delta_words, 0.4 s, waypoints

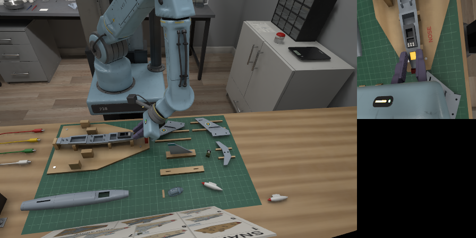R -113 525 474, -70 71 -10, -15 -1 99, 19. Base. Camera 583, 4 70 72, 100 -6 0

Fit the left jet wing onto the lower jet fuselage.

R up 30 B500500500
